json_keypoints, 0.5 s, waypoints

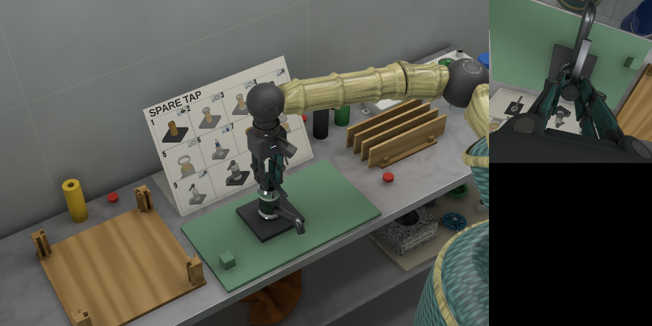R 670 206 160, 1 0 -100, -13 99 0, 28. Camera -526 697 1390, 69 -25 -67, -38 -92 -5
{"arm": {"points": [668.7, 206.4, 280.3, 673.0, 182.3, 160.4, 666.8, 230.2, 160.3]}}

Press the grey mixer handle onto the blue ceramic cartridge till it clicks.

{"arm": {"points": [668.9, 206.8, 263.2, 672.3, 186.8, 143.3, 667.2, 225.4, 143.0]}}
